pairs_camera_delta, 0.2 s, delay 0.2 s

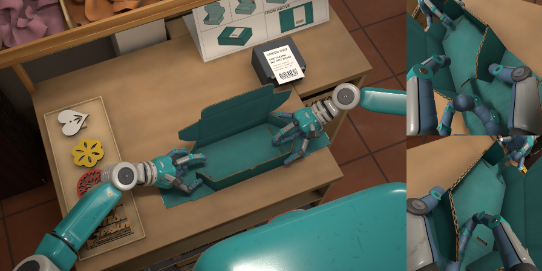R 196 16 1259, -78 53 34, -37 -82 43, 126, tips 0 -62 122, 5 0 122, 0 81 119, -3 0 123. L -26 86 1229, 80 -5 60, 37 83 -42, 72, tips 0 37 123, 53 0 123, 0 -48 127, 17 0 79. Base. Camera 1168, -2 -45 -89

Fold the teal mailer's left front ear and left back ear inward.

R: position x=-1 y=+0 z=+1 rotation rx=+0.0 ry=+0.2 rz=+0.3 grip=-11 thumb thumb_x=-1 thumb_y=+18 thumb_z=+1 index index_x=-14 index_y=+0 index_z=-9 middle middle_x=-1 middle_y=-20 middle_z=+8 ring ring_x=+15 ring_y=+0 ring_z=-10 | L: position x=+1 y=+1 z=+0 rotation rx=-0.2 ry=+0.1 rz=+0.1 grip=-22 thumb thumb_x=+0 thumb_y=+0 thumb_z=+0 index index_x=+0 index_y=+0 index_z=+0 middle middle_x=+0 middle_y=+22 middle_z=-3 ring ring_x=+0 ring_y=+0 ring_z=+0
